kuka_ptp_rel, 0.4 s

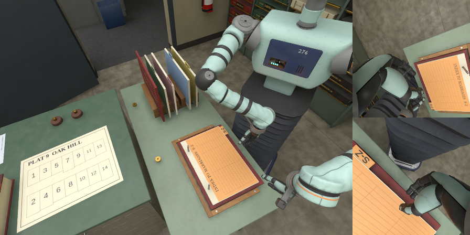R joints 80 20 -100 105 -141 86 114, 330 -21 903, 61 -36 -71, -61 35 -71, 23, tips 13 22 105, 17 57 105, 3 57 105. L joints 90 42 -85 57 156 -110 157, 545 127 1109, -20 -76 -62, 18 -65 74, 30, tips 12 -18 104, 17 -60 105, 3 -60 105. Torso joints 356. Base. Camera 860 62 1736, -45 -43 -78, -60 80 -9

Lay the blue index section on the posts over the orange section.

R: PTP_REL {A1 1.25, A2 10.67, A3 2.03, A4 10.55, A5 3.04, A6 -0.33, A7 -1.75}
R: GRIP(22.6)
